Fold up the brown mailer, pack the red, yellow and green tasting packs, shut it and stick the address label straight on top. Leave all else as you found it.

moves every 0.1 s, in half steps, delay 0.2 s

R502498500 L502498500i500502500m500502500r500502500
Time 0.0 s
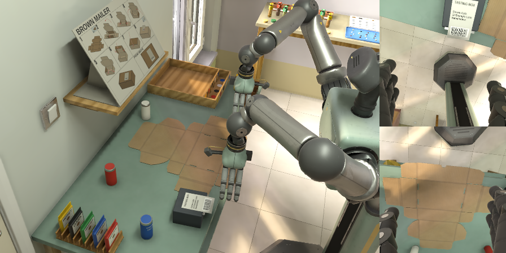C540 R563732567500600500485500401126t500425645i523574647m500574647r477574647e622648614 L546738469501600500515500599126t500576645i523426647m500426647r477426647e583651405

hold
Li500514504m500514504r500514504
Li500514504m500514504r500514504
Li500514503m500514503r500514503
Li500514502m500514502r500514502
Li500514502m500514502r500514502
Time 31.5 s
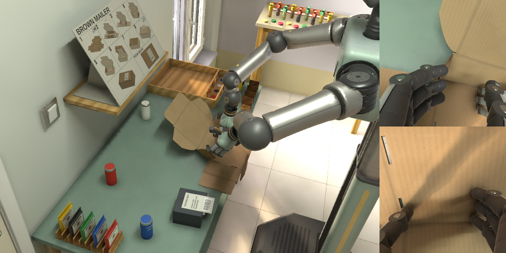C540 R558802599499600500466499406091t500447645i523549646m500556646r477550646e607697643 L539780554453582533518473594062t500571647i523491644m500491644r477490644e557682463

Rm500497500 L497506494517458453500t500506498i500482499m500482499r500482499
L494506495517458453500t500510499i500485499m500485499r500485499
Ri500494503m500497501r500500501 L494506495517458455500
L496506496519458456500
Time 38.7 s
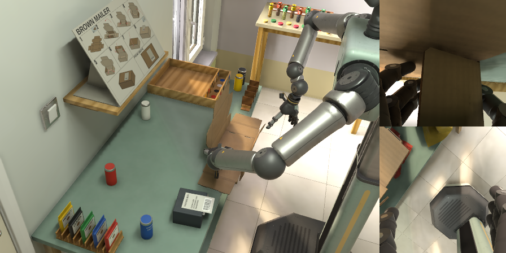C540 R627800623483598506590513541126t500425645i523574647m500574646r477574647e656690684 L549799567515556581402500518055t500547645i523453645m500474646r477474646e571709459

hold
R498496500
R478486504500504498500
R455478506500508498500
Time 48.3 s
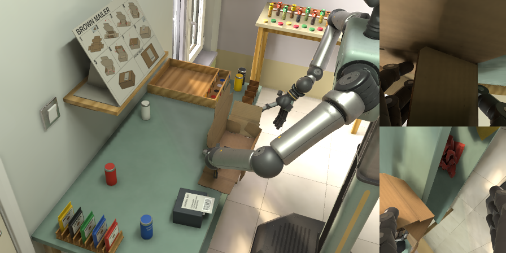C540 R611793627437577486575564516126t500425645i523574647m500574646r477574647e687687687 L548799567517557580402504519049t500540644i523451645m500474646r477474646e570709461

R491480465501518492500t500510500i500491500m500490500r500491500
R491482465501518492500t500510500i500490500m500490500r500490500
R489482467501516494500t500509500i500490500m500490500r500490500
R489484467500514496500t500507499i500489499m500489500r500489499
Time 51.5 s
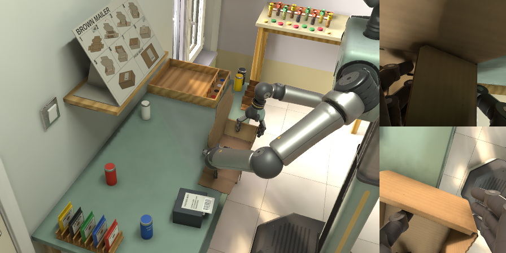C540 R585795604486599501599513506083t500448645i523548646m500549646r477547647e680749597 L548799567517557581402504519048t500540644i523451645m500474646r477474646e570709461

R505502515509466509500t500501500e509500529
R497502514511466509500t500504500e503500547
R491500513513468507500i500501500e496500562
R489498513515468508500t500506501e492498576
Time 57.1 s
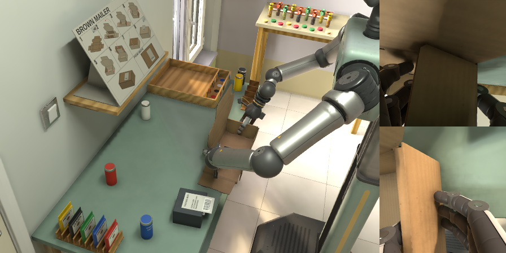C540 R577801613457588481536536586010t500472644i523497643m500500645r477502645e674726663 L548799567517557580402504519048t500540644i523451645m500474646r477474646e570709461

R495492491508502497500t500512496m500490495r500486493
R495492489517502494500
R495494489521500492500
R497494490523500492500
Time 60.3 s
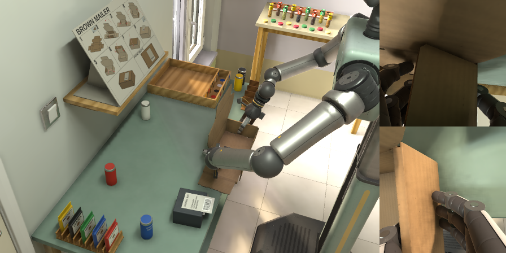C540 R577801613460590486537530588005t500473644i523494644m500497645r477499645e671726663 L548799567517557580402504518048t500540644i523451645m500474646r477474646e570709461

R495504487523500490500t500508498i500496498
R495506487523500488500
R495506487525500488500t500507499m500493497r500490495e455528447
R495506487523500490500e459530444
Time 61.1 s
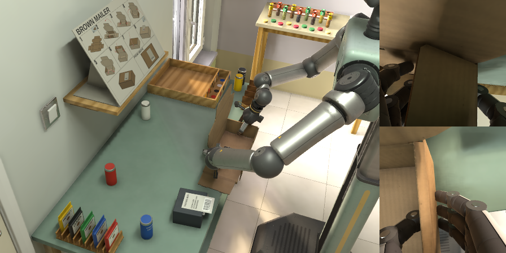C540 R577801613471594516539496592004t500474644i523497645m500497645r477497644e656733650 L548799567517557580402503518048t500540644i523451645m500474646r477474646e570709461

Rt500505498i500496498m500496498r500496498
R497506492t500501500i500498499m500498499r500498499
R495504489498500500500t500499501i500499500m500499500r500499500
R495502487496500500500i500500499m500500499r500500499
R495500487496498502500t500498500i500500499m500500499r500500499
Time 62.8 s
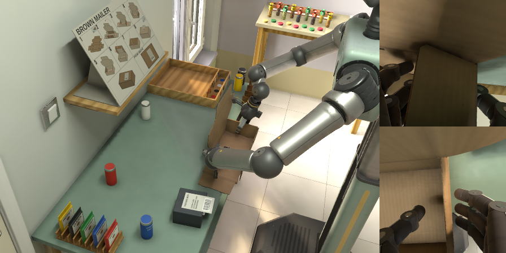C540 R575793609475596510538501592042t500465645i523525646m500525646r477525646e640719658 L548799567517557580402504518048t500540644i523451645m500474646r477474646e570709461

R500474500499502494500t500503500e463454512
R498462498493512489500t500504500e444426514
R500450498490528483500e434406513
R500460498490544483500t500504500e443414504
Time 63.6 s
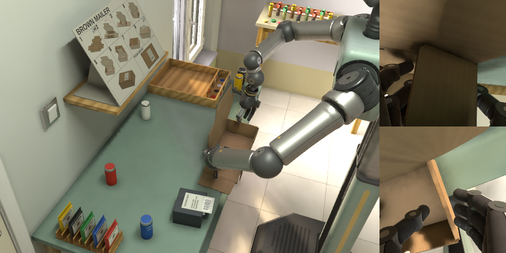C540 R576780609491599505566502576034t500472645i523524646m500524646r477523646e621693663 L548799567517557580402504518048t500540644i523451645m500474646r477474646e570709461

R500498498493564493500e480456496
R500500498494562495500e482456496
R500502498496562496500e486470495
R500502498498562498500
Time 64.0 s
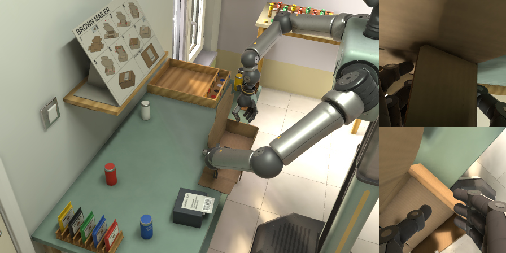C540 R576779609498600501593501537032t500475645i523524646m500524646r477523646e616682663 L548799567517557580402504518048t500540644i523451645m500474646r477474646e570709461

R500502500500564498500
R500504500500564500500
R500504498500562500500e500502500
R502504500500540500500
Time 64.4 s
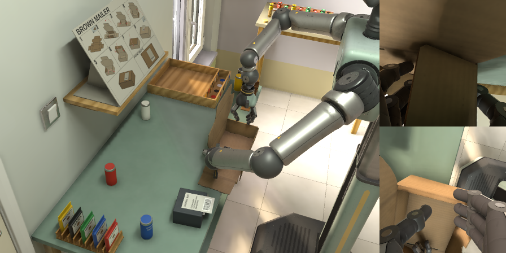C540 R576780608500600500600500491031t500475645i523524646m500524646r477523646e615679662 L548799567517557580402504518048t500540644i523451645m500474646r477474646e570709461

hold
R500500498
hold
hold
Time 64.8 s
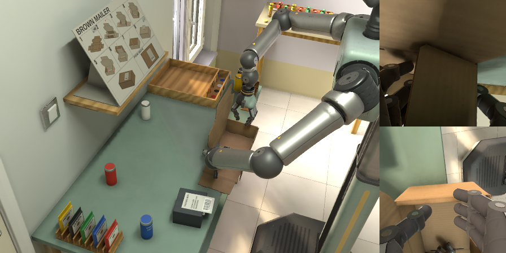C540 R576781608500600500592500461031t500475645i523524646m500524646r477523646e615680662 L548799567517557580402504518048t500540644i523451645m500474646r477474646e570709461

hold
R498512504
R497524508
R499524506
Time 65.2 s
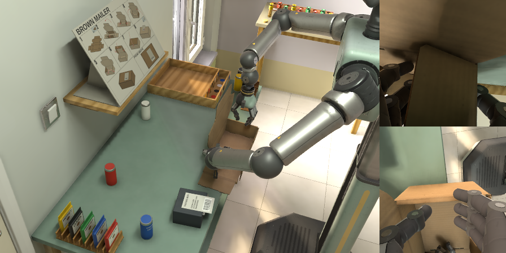C540 R576781608500600500592500462031t500475645i523524646m500524646r477523646e615680662 L548799567517557580402504518048t500540644i523451645m500474646r477474646e570709461

R500522502
R502530502
R502536502m500500501
Rt500502500i500499500m500498501r500498500 Lt500498501
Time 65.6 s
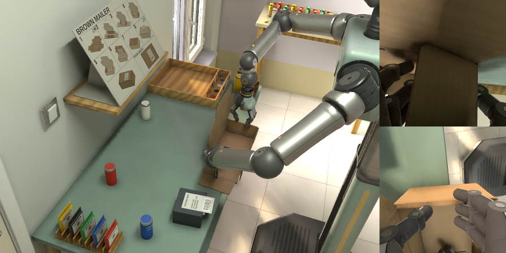C540 R575783609499600500592501462032t500477644i523524646m500526645r477523646e615681662 L548799567517557580402503518048t500540645i523452645m500474646r477474646e570709461

R504530500t500505499i500497499m500496501r500497499 Lt500497501
R504506500t500508499i500495499m500494501r500495499 Lt500495501
R503482494 Lt500493501
R486474462e474482475 Lt500491500
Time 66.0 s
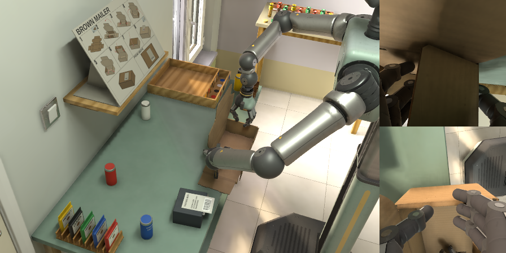C540 R575783609500600500592500462031t500478643i523522646m500526645r477521646e615682662 L548799567517557581402503518050t500542645i523452645m500474646r477474646e570709461

R471484429500500502500t500492502i500503501m500501501r500504501e448474442 Lt500490499
R461522428503500510500i500504501e449496432
R459556450508500517500e468528442
R472572475507500515500e490554461 Lt500500498
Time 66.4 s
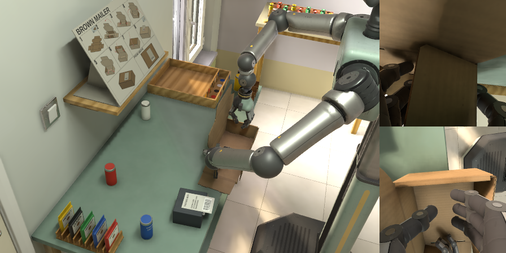C540 R571781599499600500592501462024t500481643i523521646m500523646r477520646e609678656 L548799567517557580402504518047t500539646i523451645m500474646r477474646e570709461

R485572490503500510500t500498501
R496564500 Lt500500497
R500554502
R500542500500500502500 Lt500494499
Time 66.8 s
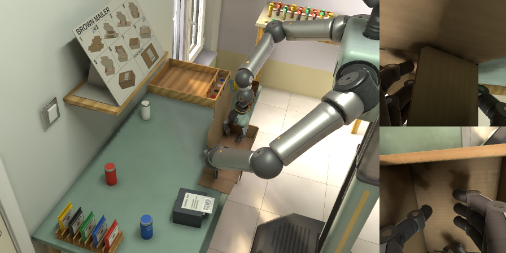C540 R565796594490599504592511462031t500475645i523523646m500524647r477523647e605687647 L548799567517557580402504519050t500542645i523452645m500474646r477474646e570709461

R500532498 Lt500491500
R500522500
Rr500502501
Ri500503502r500503502
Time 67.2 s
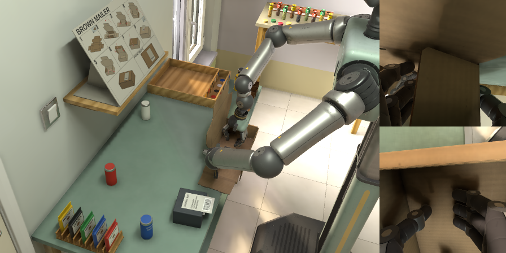C540 R565802594489599504592511462029t500475645i523521645m500522645r477521645e606692645 L548799567517557580402504519050t500542644i523453645m500474646r477474646e570709461

Rm500503502r500504502 Lt500495502
Ri500504503m500503503r500505503 L505528488t500496501i500509501
Ri500505503m500504503 L505520488t500499500i500503500
Ri500505503r500506503 L503510486t500500499i500499500
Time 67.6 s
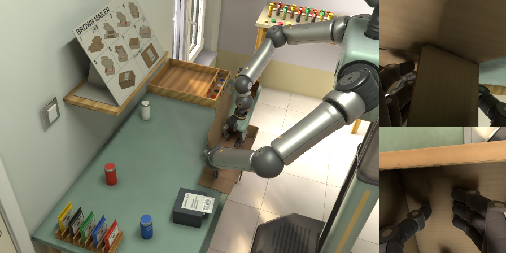C540 R565802594490599504592511462029t500475645i523521645m500522645r477521645e606692644 L548799567517557580402504518050t500542645i523452645m500474646r477474646e570709461

Ri500505503m500504503 L496504478t500500499m500499500r500499500
Ri500505503m500504503 L487502467t500500499i500498500m500498500r500498500
Ri500505503r500506502 L485500452i500498500m500498500r500498500
L484498440t500502500i500497500m500496500r500496500
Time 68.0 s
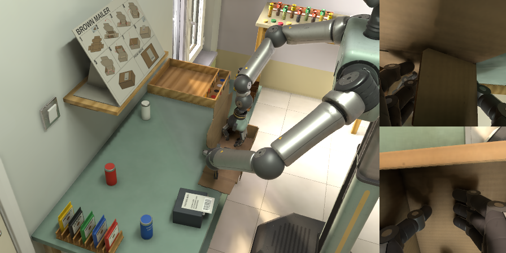C540 R565802594491599504592510462030t500475645i523523646m500523646r477522646e606692644 L547799565516558580402501518053t500544645i523452645m500474646r477474646e571708459

L485496428493502505500t500505500i500493501m500491500r500491500
Rr500506502 L484494422485500507500t500508500i500490501m500485500r500485500
Ri500505502m500504502 L488490422477500510500t500510500i500490501m500480500r500480500
L496488421470504515500t500511500i500491500m500480500r500480500
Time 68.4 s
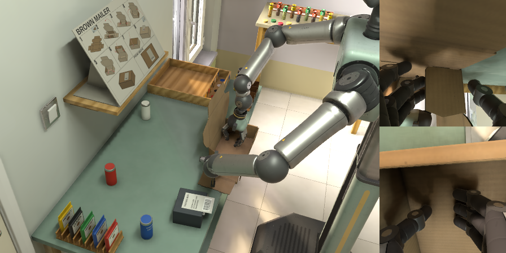C540 R565801594491599504592510462031t500475645i523523647m500523647r477523646e606692644 L544798551514561578402499519062t500547644i523446646m500467646r477467646e572704453

L513492427466512521500t500513500i500491500m500483500r500483500
Rr500506502 L529496433465522525500t500513501i500493501m500486500r500486500
L546498440465534527500t500511500i500493501m500488500r500488500
L560500444465542529500t500510501i500495501m500490500r500490500
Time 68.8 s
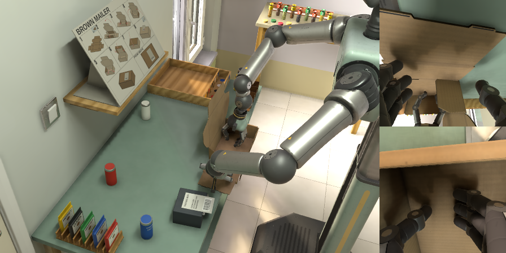C540 R565801595491599504592510462031t500475645i523523647m500524647r477523647e606691644 L545797534509579561404491526098t500560645i523434646m500445647r477445647e573694443

Ri500505502 L566502446467544529500t500508501i500495500m500489500r500489500
Rr500507502 L568504447467546529500t500505501m500494501r500494501
Rm500503502 L568504449467546531500t500504500m500494500r500494500e505484488
L566504448467544531500t500503499e505490492
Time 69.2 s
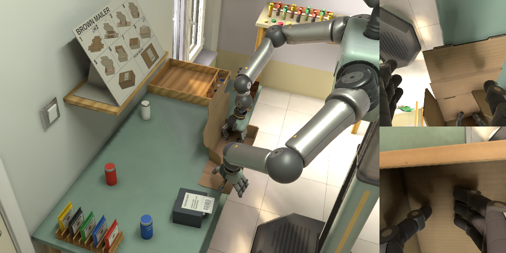C540 R564801595491599504592510462031t500475645i523523647m500524647r477523647e606691644 L557797520504593537420481557124t500572646i523427647m500430647r477430647e575688437

L566504448467542529500e507500493
L563504456469540527500e504508498
L558508480476532522500
L553510509484522515500
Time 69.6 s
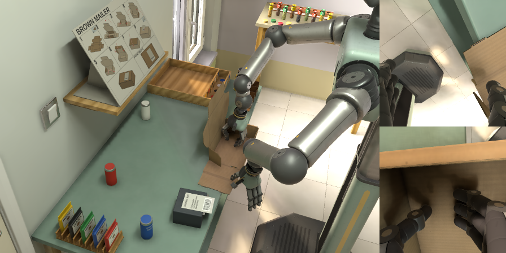C540 R564801595491599504592510462031t500475645i523524647m500524647r477523647e606691644 L572798508491599515449483584126t500575645i523426647m500426647r477426647e577685434

L545512535491510507500
Ri500505502 L533512548
L519508534
L505502513
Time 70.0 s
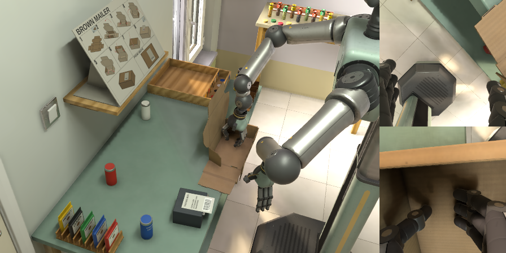C540 R564801595491599504592510462031t500475645i523524647m500524647r477523647e606691644 L582800511483598507463487592126t500575645i523426647m500426647r477426647e574691440

hold
Rm500502502
L498498502
L477492514500500498500
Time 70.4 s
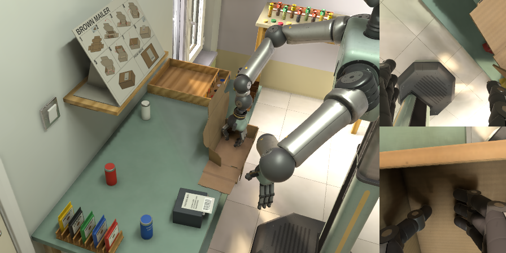C540 R564801595491599504592510462031t500475645i523524647m500524647r477523647e606691644 L584800514483598506463487592126t500575645i523426647m500426647r477426647e572694444

Rr500507502 L453486525500502496500
L445486531
L446490537498500496500
L457490546495500491500e462498558
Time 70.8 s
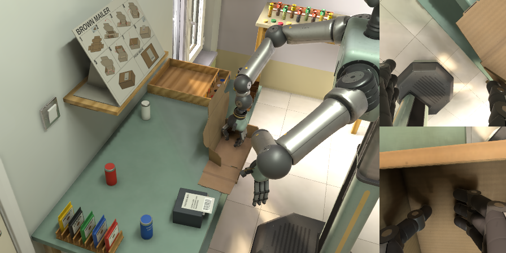C540 R564801595491599504592510462031t500475645i523524647m500524647r477523647e606691644 L577798517485599507463488592126t500575645i523426647m500426647r477426647e570693446

L468486555493498487500e457496572
L484486563493498485500
L499488566494500483500
Rm500501502 L518492562495500487500t500502499
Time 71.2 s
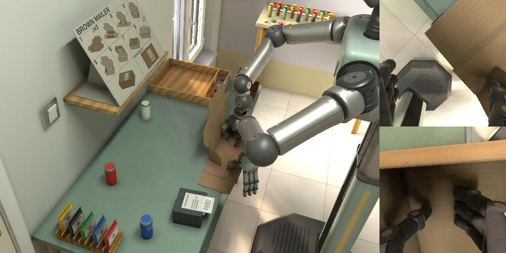C540 R564801595491599504592510462031t500475645i523524647m500524647r477523647e606691644 L569796528492600504462494592126t500574645i523426647m500426647r477426647e563692458

L533496556497500492500
L546502541
L551502529t500502499
L537502516
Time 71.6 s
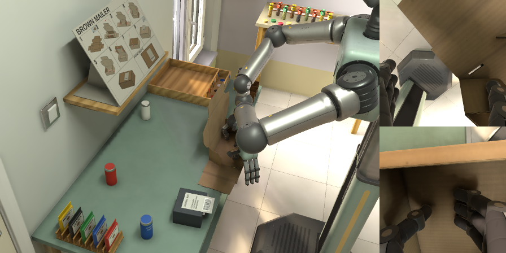C540 R564801595491599504592510462031t500475645i523524647m500524647r477523647e606691644 L574795540500600500462500592126t500575645i523426647m500426647r477426647e558695473

L508502501
L466500474t500501500
L433498449500500502500
L433500431503500508500
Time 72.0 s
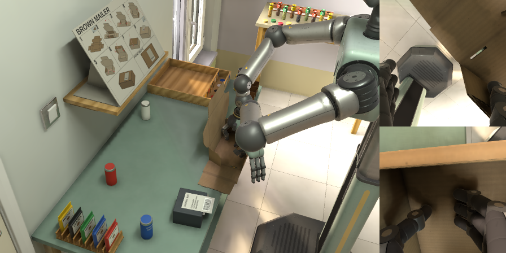C540 R564801595490599504592510462031t500475645i523524647m500524647r477523647e606692644 L579795542500600500462500593126t500577644i523426647m500426647r477426647e558697478

L443500424507500511500t500499501
L432492435506500505500t500498501
Rr500508502 L414484459504500496500
Rm500501502 L417488510503500494500t500499500e486478515
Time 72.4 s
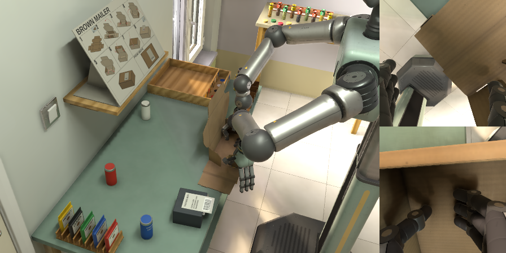C540 R564801595491599504592510462031t500475645i523524647m500524647r477523647e606691644 L564795527495600503462495592126t500577645i523426647m500426647r477426647e561692462

L432498551500500496500
L480500562500500498500
L523500553502500500500
L540500544
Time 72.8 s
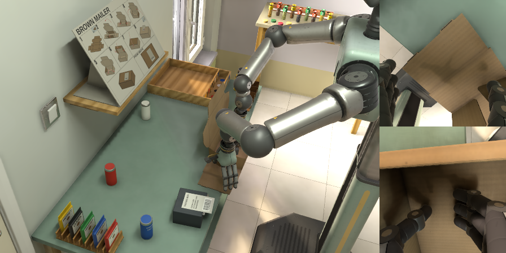C540 R564801595491599504592510462031t500475645i523523647m500524647r477523647e606691644 L548793531498600505462495592126t500576645i523426647m500426647r477426647e560688462

L535500548502500502500
L523500555
L508502559
L492502558
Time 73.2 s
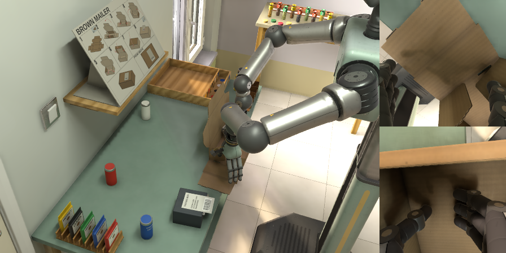C540 R564801595490599504592510462031t500475645i523524647m500524647r477523647e606691644 L556793542498600506462494592126t500575645i523426647m500426647r477426647e558691470

Rm500500502 L485502553
L487502533
L496500504
L508498459
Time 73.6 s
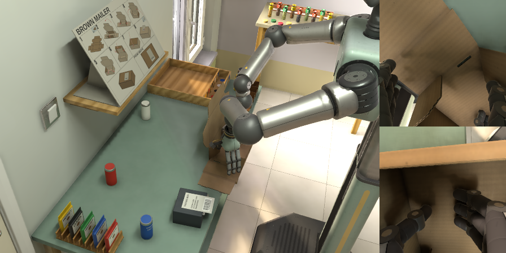C540 R564801595491599504592510462031t500475645i523524647m500524647r477523647e606691644 L554794553498600506462494592126t500575645i523426647m500426647r477426647e556693481

L514496421
L501500408502500500500t500501500
L487504406506500501500
L505514408514500505500
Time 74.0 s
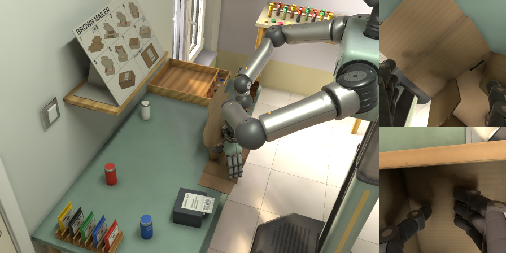C540 R564801595491599504592510462031t500475645i523523647m500524647r477523647e606691644 L556793543497600506462493592126t500575645i523426647m500426647r477426647e557692474

L535524413523500510500
L550528419531498513500
L552532425533494515500
L549536437533490515500
